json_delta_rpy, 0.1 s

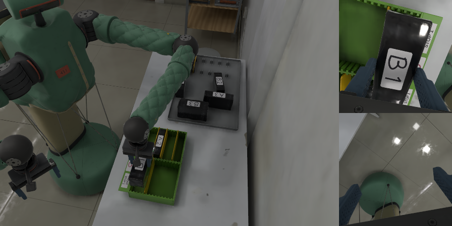R 484 -499 234, 0 0 -100, -32 -95 0, 110. L 691 -216 148, 0 0 -100, -95 -33 0, 57. Camera 1077 -667 1104, -33 58 -75, 86 50 1

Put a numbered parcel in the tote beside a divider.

{"right": {"position": {"x": 0.3, "y": 0.0, "z": -0.1}}, "left": {"position": {"x": 0.0, "y": -0.3, "z": -4.2}, "grip": 0.43}}
